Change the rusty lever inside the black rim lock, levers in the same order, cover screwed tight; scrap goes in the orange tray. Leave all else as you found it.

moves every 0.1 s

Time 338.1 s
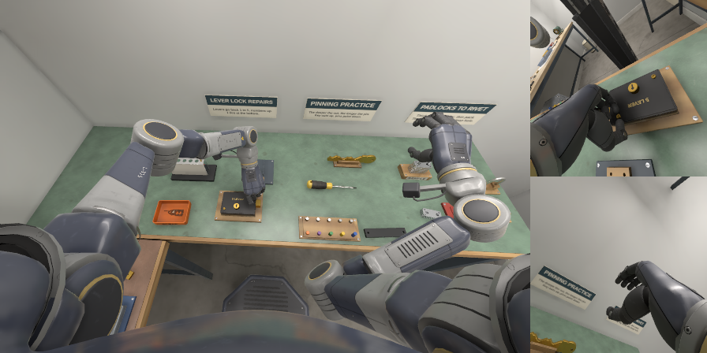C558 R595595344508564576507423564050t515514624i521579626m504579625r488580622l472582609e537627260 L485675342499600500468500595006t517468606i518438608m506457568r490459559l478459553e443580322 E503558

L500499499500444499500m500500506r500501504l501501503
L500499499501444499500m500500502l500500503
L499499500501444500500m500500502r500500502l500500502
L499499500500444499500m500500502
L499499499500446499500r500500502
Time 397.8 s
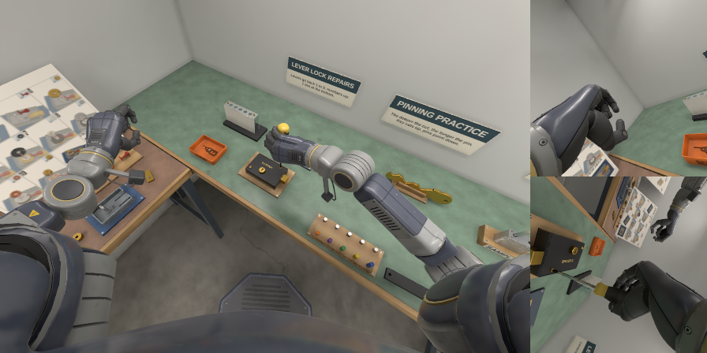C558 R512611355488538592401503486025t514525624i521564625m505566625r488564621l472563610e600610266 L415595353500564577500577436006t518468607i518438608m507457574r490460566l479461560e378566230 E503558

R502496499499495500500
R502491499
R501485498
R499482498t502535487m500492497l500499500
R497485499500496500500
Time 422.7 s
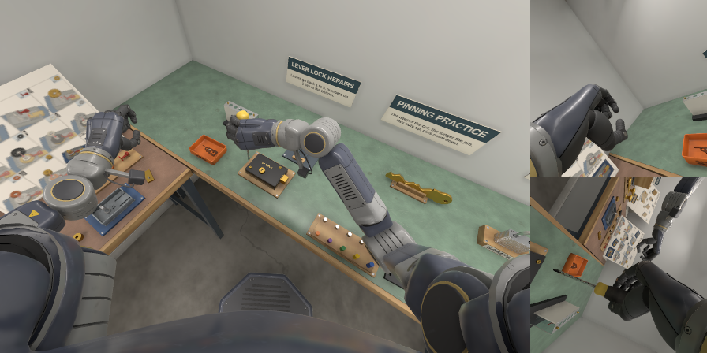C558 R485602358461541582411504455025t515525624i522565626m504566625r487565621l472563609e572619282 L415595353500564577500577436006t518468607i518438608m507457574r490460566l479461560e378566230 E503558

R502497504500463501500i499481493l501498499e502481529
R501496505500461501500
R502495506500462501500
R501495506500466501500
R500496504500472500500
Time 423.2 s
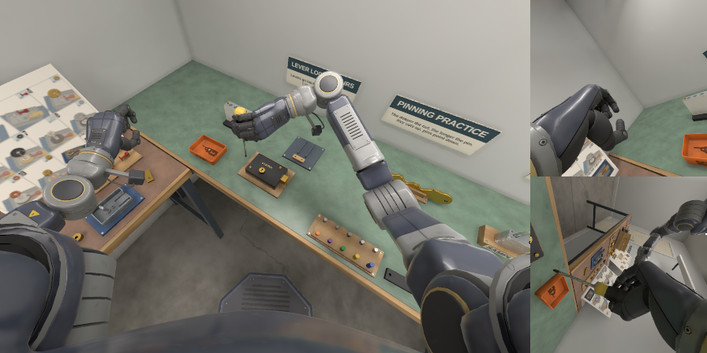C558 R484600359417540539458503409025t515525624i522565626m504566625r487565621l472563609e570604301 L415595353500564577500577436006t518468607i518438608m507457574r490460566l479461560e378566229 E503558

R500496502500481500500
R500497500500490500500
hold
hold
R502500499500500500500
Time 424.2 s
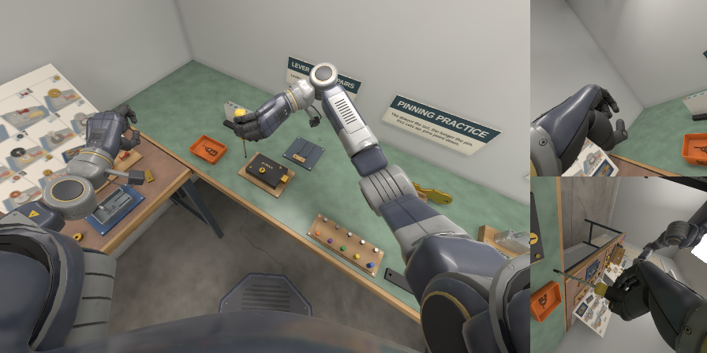C558 R485601358413541527471503404025t515525624i522565626m504566625r487565621l472563609e567598306 L415595353500564577500577436006t518468607i518438608m507457574r490460566l479461560e378566229 E503558

R511515490
R508516491500500499500
R504515495
R502510498
R501504499
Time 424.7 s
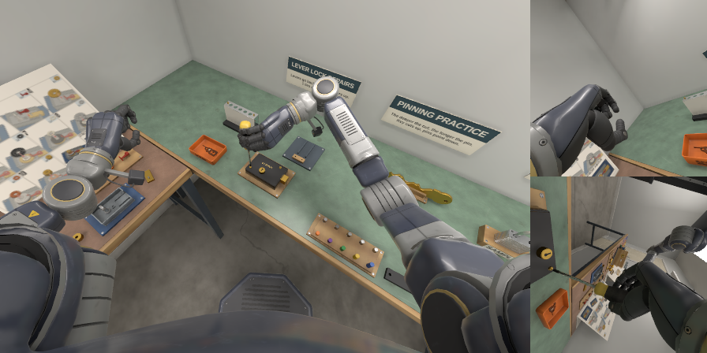C558 R487609356413542527471503404025t515525624i522565626m504566625r487565621l472563609e569602302 L415595353500564577500577436006t518468607i518438608m507457574r490460566l479461560e378566229 E503558

hold
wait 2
R501500498
R501501498
R501503499t501534487m501491497
R501504499
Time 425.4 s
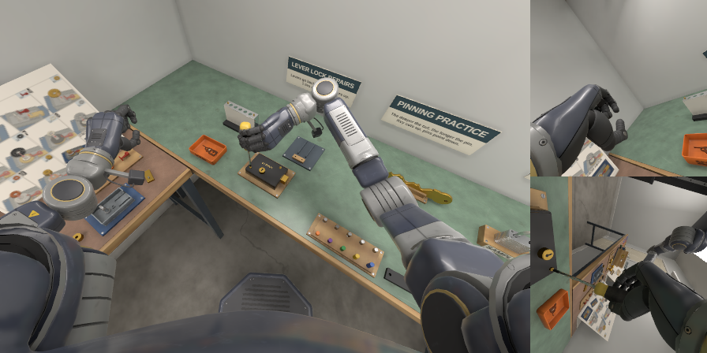C558 R487610356413542527471503404025t515525624i522565626m504566625r487565621l472563609e569602302 L415595353500564577500577436006t518468607i518438608m507457574r490460566l479461560e378566229 E503558

R501503498
hold
hold
R501500499
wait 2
R501500499500501500500
R501500498500503500500
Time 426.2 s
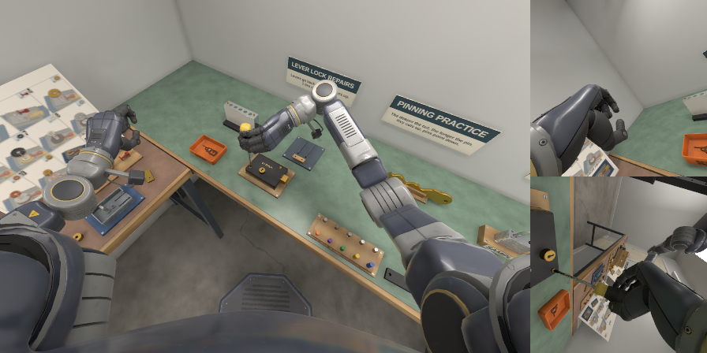C558 R487610356414542528471503404025t515525624i522564626m505566625r487565621l472563609e569603302 L415595353500564577500577436006t518468607i518438608m507457574r490460566l479461560e378566229 E503558

R501500498500507500500e507507492
R501500497500512500500
R500500496500517500500
R499501496500520500500
R499500497500518500500
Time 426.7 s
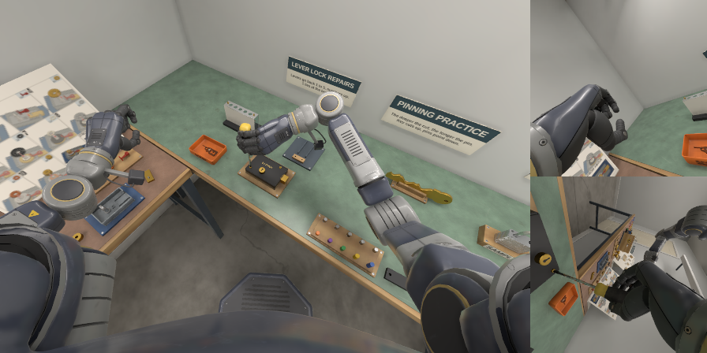C558 R487611355423542548449503414025t514525625i522564625m505565625r487564621l473563609e572611293 L415595353500564577500577436006t518468607i518438608m507457574r490460566l479461560e378566230 E503558

R500500498500515500500t504535487m500492497r500499500
R501499499500511500500
R501499499500506500500
R502499499500503500500
hold
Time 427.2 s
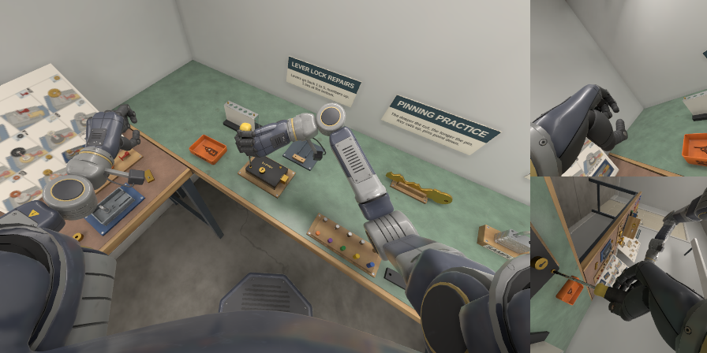C558 R487610355431542559436503423025t514524625i522563625m505564624r487564621l473563609e572615287 L415595353500564577500577436006t518468607i518438608m507457574r490460566l479461560e378566230 E503558

hold
hold
R501500499500498499500t505536486i498483494m500494498
R502500500500495499500
R502500500501494500500
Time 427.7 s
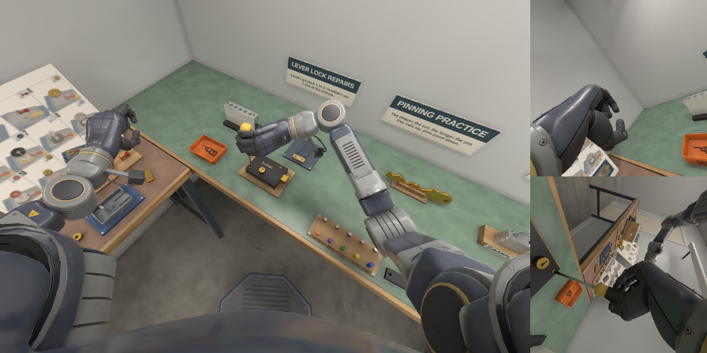C558 R487611355428542554441503419025t514524625i522564625m505565624r487564621l473563609e572614289 L415595353500564577500577436006t518468607i518438608m507457574r490460566l479461560e378566230 E503558

R502499500500494500500
R501495500
R501489499
R504478498e506492507
R509466496i498481493m499493497r500498500l498499500
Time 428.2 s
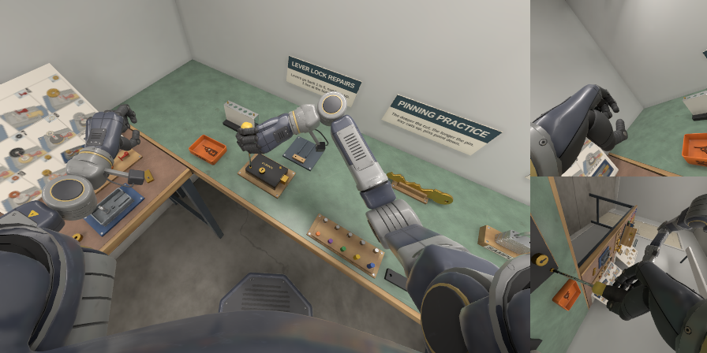C558 R488605355425542551445503417025t518526624i522565626m505565625r487564621l473563609e573611291 L415595352500565576500576435006t518468607i518438608m507457574r490460566l479461560e378566228 E503558

R522454493502503502500t500535486m499492497r500497499l499499500
R534461491500507500500
R544460491500515500500i499478492r501497499l502498500
R550463490500522500500
R549471489500529500500
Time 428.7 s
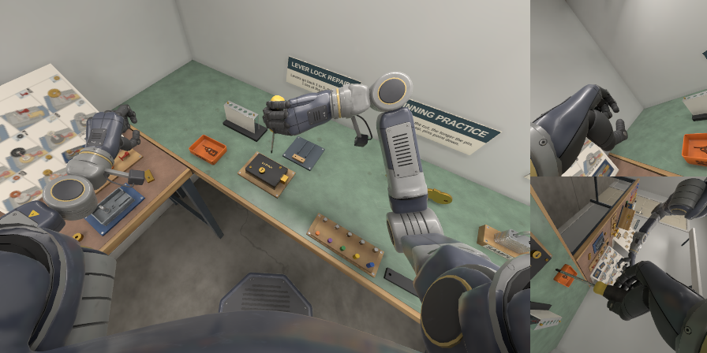C558 R509584352442542570425504435024t518526624i521566626m503565625r488563621l473562609e582610288 L415595353500564577500577436006t518468607i518438608m507457574r490460566l479461560e378566229 E503558

R544480489500533500500e514512471
R539486489499534500500
R537489490499532500500
R535492494497526498500
R533494498492517495500
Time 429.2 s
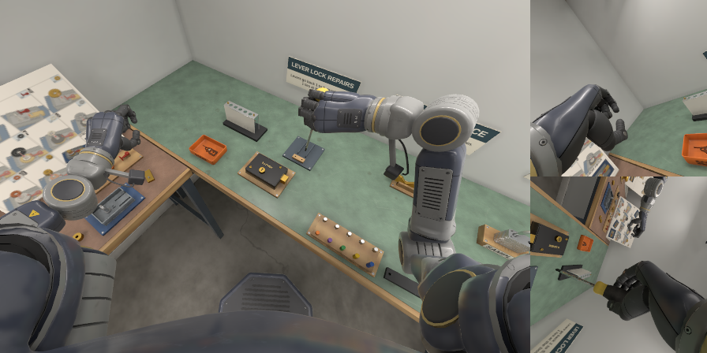C558 R532578349488546588401505484024t518526624i521566626m503565625r488563621l473562609e587615277 L415595353500564577500577436006t518468607i518438608m507457574r490460566l479461560e378566230 E503558

R532498503486505491500
R532502505480495488500
R532505504476489486500
R530509503474486485500e525453523
R529514500474485485500r500498500l500499500e528449515
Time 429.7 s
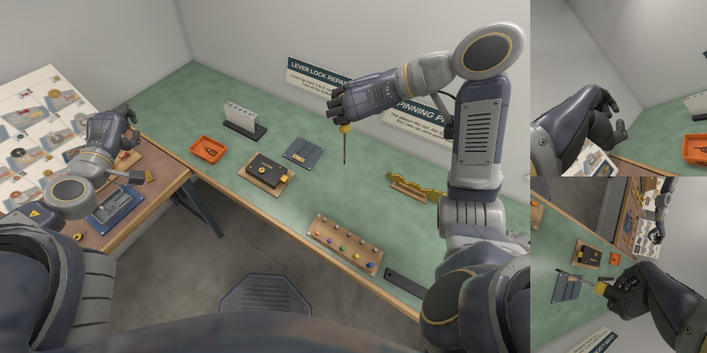C558 R549582350494579561408519465024t518526624i521566626m503565625r488563621l473562609e600595289 L415595353500564577500577436006t518468607i518438608m507457574r490460566l479461560e377567229 E503558

R529519497473486485500e527448509
R530523494473486485500e521450507
R530526491473486485500e513454507
R530530487473486486500e506460508
R530532483473486486500e502458509
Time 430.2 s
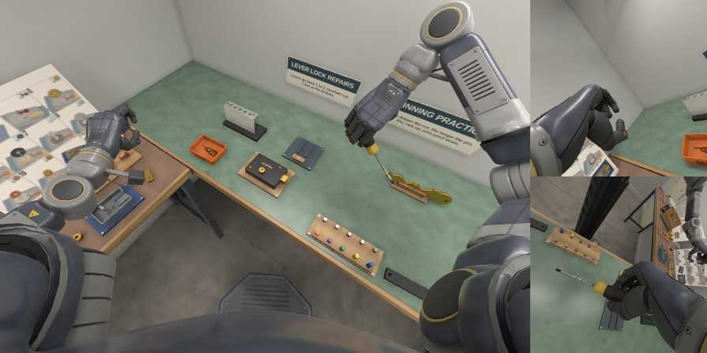C558 R566598344509599514428516433024t518526624i521566626m503565625r488563621l472562609e610569294 L415595353500564577500577436006t518468607i518438608m507457574r490460566l479461560e377566229 E503558

R531533478474486485500e499455509
R532532475476487486500r500497499l501498499e494455510 Le500501501
R528527476480490489500e490466512
R521523481485492492500e489479510
R512524488491495495500e489489510
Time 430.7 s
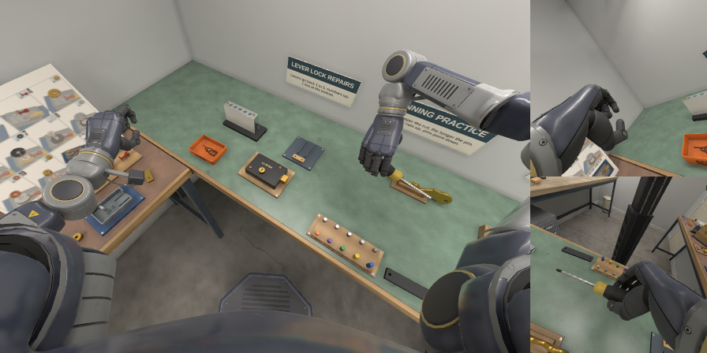C558 R580613332529594482445501416024t518526624i521566626m503565625r487562621l473561609e607549298 L415595353500564577500577436006t518468607i518438608m507457574r490460566l479461560e377567229 E503558

R506529494496498497500e490498510
R502540497e492512509
R500549498e493524509
R500552499e491530509
R500548499e491530507
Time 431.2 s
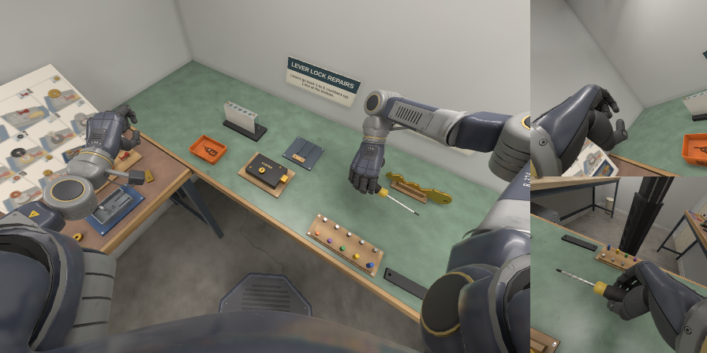C558 R581637331531593480446500416024t518526624i521566626m503565625r487562621l473561609e602557303 L415595353500564577500577436006t518468607i518438608m507457574r490460566l479461560e377567229 E503558

R500536498e493523504
R500523498e494516504
R500515499e494509504
R500511499t499531488i499480493m501493497r500499500l501500500
R500510499t499532488m501492497
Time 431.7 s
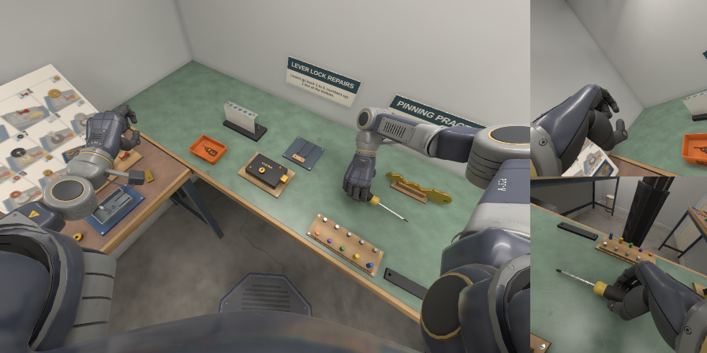C558 R581649331531593480446500416024t518526624i521566626m504565625r487563621l473562609e600565304 L415595353500564577500577436006t518468607i518438608m507457574r490460566l479461560e378567229 E503558

R500510499t499534487i499479493r500498500
R500508499
R500506499r500497499
R501503499
R501501499
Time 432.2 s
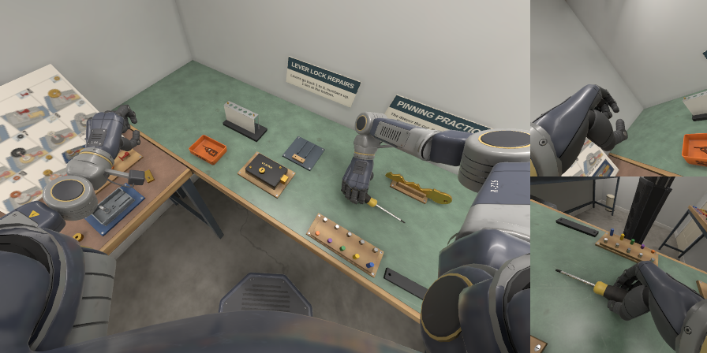C558 R581652331531593480446500416024t518526624i520566626m504565625r487563621l473562609e599568305 L415595353500564577500577436006t518468607i518438608m507457574r490460566l479461560e378567229 E503558

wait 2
Rt500525492i500483495m501494498r500499500
Rt500509498i500494499m500498499l500499500
Rt500499500i500501500m500501500r500501500l500501500
Rt500498500i499502500m500502500r500502500l500503500
Rt500498500i499503500m500503500r500504500l500504500
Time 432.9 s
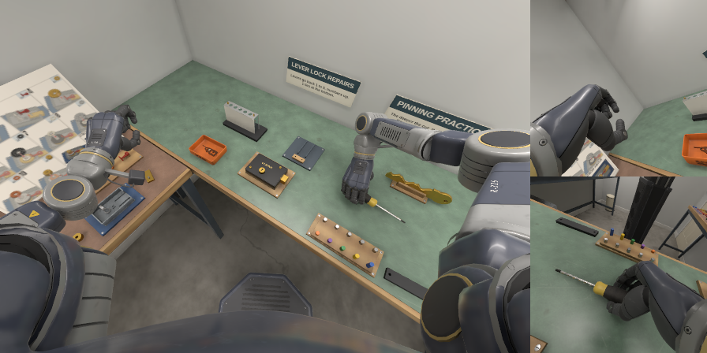C558 R581652331531593480446500416030t518523625i520568626m504567625r487563621l473564609e599568305 L415595353500564577500577436006t518468607i518438608m507457574r490460566l479461560e378567229 E503558

R500501499t500497500i500504500m500504500r500505500l500505500
Rt498490499i500511499m500512500r500515501l500514501
Rt498489499i501513499m500513500r500517502l499517500
Rt498492500r501517502l500513500
Ri500504500r500518501
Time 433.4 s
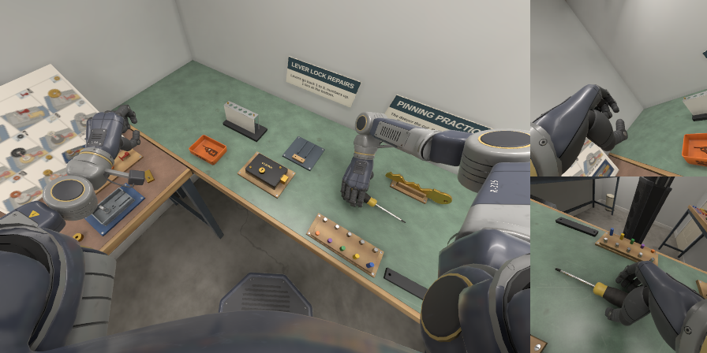C558 R581652331531593480446500416055t516511624i521582625m504581625r488578621l472583609e599568305 L415595353500564577500577436006t518468607i518438608m507457574r490460566l479461560e378567229 E503558

Rr500517500l501502500
Rt499501500r499513499
Rt499501500
R501498499r499503500
R501492499r499502500
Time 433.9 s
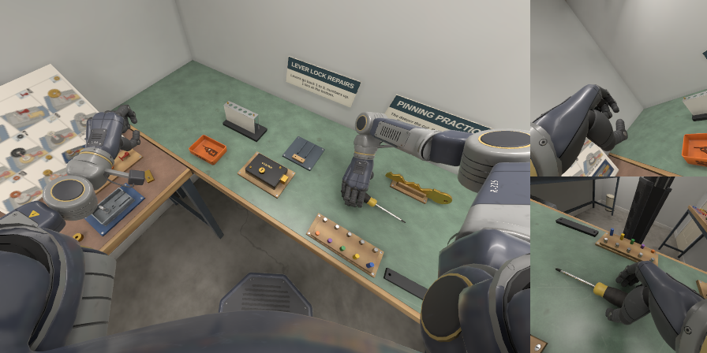C558 R581652331531593480446500416055t515512624i521582625m504582625r488593621l473584609e598568305 L415595353500564577500577436006t518468607i518438608m507457574r490460566l479461560e378567229 E503558

R500478499r499494501
R500465498r500491501e508478498
R499454497500501501500r500491501e510472496
R498448496499503503500e512472492
R495450491498507507500e515477486
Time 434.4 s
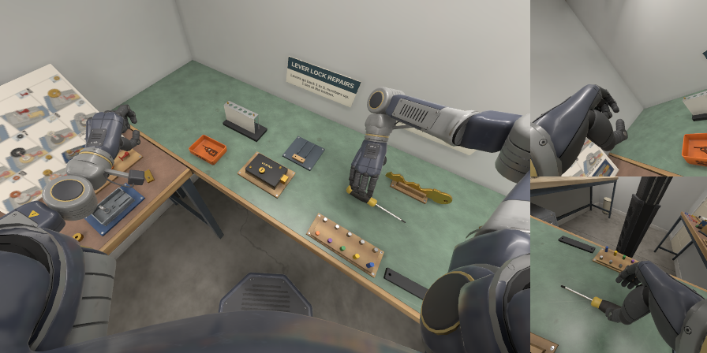C558 R580630330527594479443498418055t515512624i521582625m504582625r487583622l473584609e604556302 L415595353500564577500577436006t518468607i518438608m507457574r490460566l479461560e378567229 E503558

R491458486498511512500e519485481
R487469481497517517500e524498473
R484479476496521521500e526510467
R482485473495522523500e527516462
R481487473495523524500e525520457
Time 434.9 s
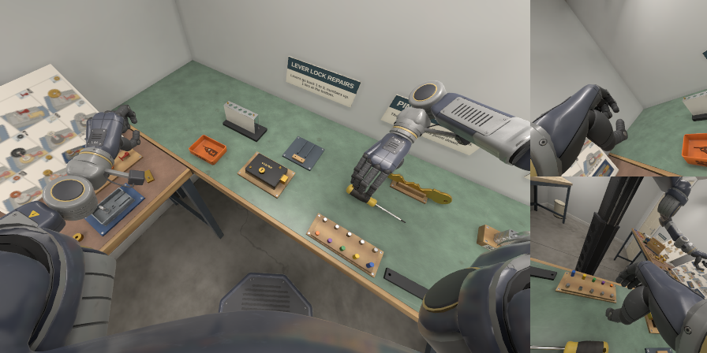C558 R570616318484594470424469442055t515512624i521582625m504582625r487583622l473584609e617555285 L415595353500564577500577436006t518468607i518438608m507457574r490460566l479461560e377567229 E503558

R480487473495524524500e523523451
R480487472495524523500e519525447
R481489472496523523500e513536440
R482489473496521522500e503549437
R484491477496517518500e493551446
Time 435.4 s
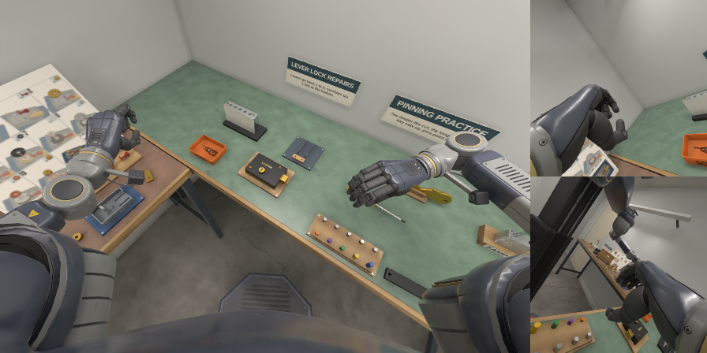C558 R558609305437575480428434479055t515512624i521582625m504582625r487583622l473584609e626573255 L415595353500564577500577436006t518468607i518438608m507457574r490460566l479461560e377567230 E503558

R488493483498513514500e488541457
R492496490499508508500e489527473
R496498495499504504500e493516487
Re497507495
hold
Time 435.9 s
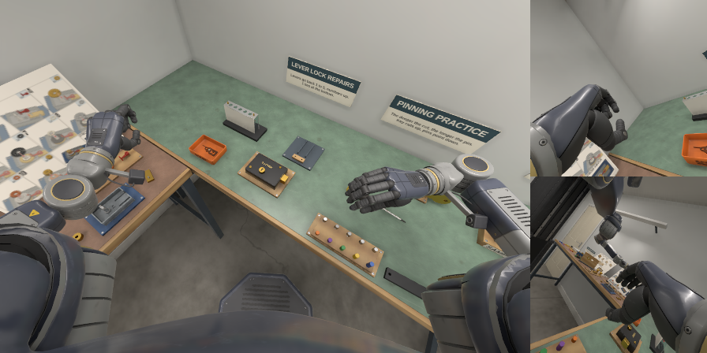C558 R555607301427567486434426488055t515512624i521582625m504582625r487583622l473584609e621586241 L415595353500564577500577436006t518468607i518438608m507457574r490460566l479461560e377567230 E503558

R500500499500500500500
hold
hold
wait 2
R499500499
hold
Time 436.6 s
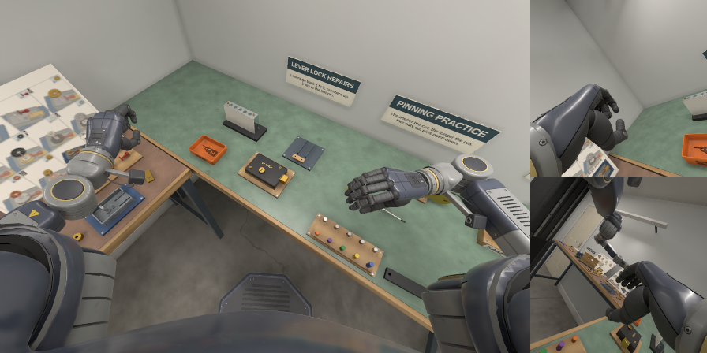C558 R554607301427567486434426488055t515512624i521582625m504582625r487583622l473584609e621586241 L415595353500564577500577436006t518468607i518438608m507457574r490460566l479461560e377567230 E503558

hold
hold
Rt500491500i500508500m500509500r500508500l500505500 Lt499508500i499492500
Rt500483500i500517500m500517500r500517500l500512497 Lt498516502i498484500
Rt500479499i500522499m501521500r500521500l500514495 Lt497517508i498479510
Rt500484498m501516500l500513494 Lt497514509
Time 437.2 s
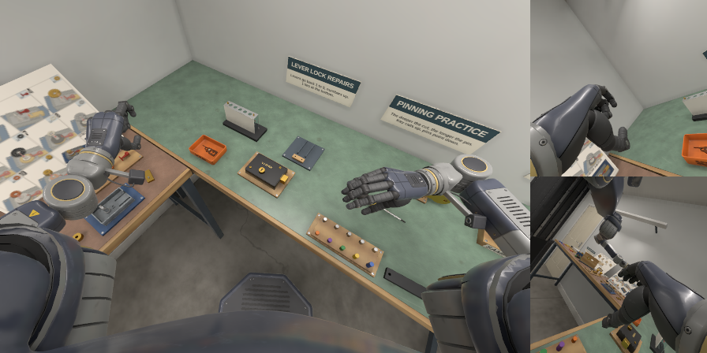C558 R554607301427567486434426488095t515492624i521603625m504601626r487602622l473596606e621587241 L415595353500564577500577436032t515484612i515418615m507456574r490460566l479461560e377567230 E503558

Rm500508500r500508499l499510495 Lt498509506
hold
Lt500503501
Lt501501501
hold
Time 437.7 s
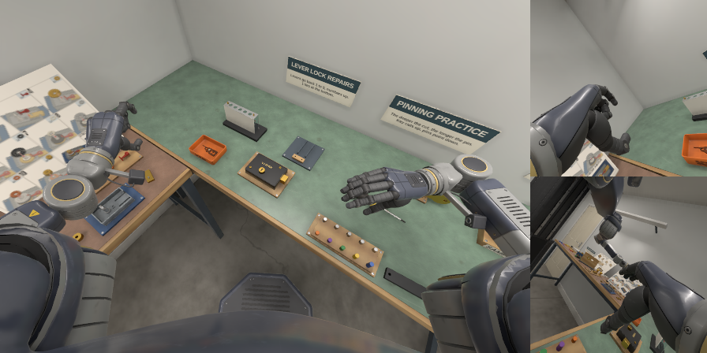C558 R554607301427567486434426488096t515488623i521606624m504606626r487607621l472604602e621587241 L415595353500564577500577436041t515492617i515415618m507456574r490460566l479461560e377567230 E503558

hold
hold
hold
hold
hold
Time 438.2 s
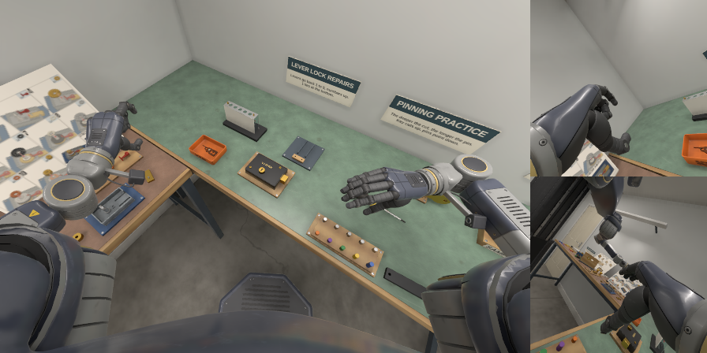C558 R554607301427567486434426488096t515488623i521606624m504606626r487607621l472604602e621587241 L415595353500564577500577436041t515491617i515415618m507456574r490460566l479461560e377567230 E503558

done
